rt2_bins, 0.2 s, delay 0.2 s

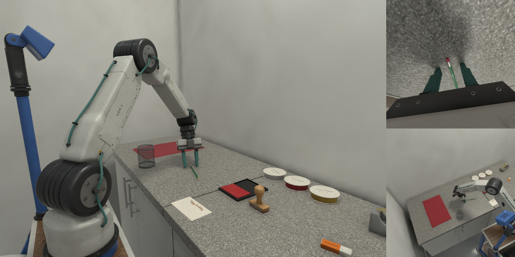R 725 254 15, -10 -33 -94, 95 -30 0, 45. Camera 222 -655 402, 49 85 -20, 86 -50 -3

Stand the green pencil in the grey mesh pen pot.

0 128 128 128 128 128 128 246
